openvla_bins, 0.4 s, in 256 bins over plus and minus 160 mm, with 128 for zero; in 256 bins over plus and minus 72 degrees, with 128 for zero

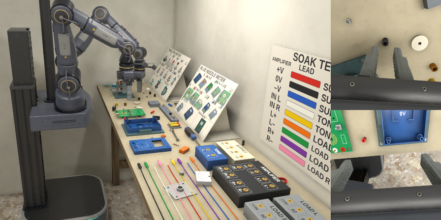R -185 -76 1621, -4 94 34, 29 33 -90, 110. L -157 -124 2059, -4 94 33, -15 32 -93, 24. Base. Camera 646, 3 -94 -34

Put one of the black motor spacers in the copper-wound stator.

128 128 128 128 128 128 255 126 158 139 128 128 128 55 128 128 128
